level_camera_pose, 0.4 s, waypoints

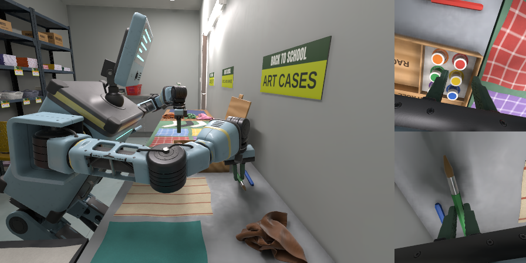R 167 352 731, 13 98 17, -99 14 -6, 15. L -99 265 1134, 0 100 0, -6 0 100, 45. Base. Camera 398, 0 23 97, 100 -2 0
R542588433513598517401514494015 L475566534500600500494500600045 B500500500

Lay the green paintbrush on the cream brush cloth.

R507585421512598517401514494011
